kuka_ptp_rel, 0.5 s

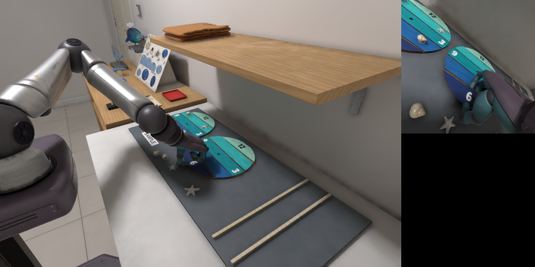R joints -57 78 -72 126 -49 -58 95, 487 -1 12, 0 0 -100, 100 -2 0, 23, tips 16 20 107, 17 73 107, 6 43 69, -10 41 61, -21 40 55. Torso joints 639. Base. Camera 224 -547 492, 41 75 -52, 86 -50 -4

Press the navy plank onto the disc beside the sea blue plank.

PTP_REL {A1 -0.44, A2 -1.57, A3 -1.33, A4 0.40, A5 -2.12, A6 0.17, A7 0.56}
GRIP(13.6)
SET_thumb({thumb_x 1.0, thumb_y 3.6, thumb_z 0.9})
SET_index({index_x 0.6, index_y -4.4, index_z 0.6})
SET_middle({middle_x 0.0, middle_y 0.3, middle_z 5.8})
SET_ring({ring_x 0.1, ring_y -0.9, ring_z 4.9})
SET_little({little_x -0.4, little_y -0.6, little_z 4.8})
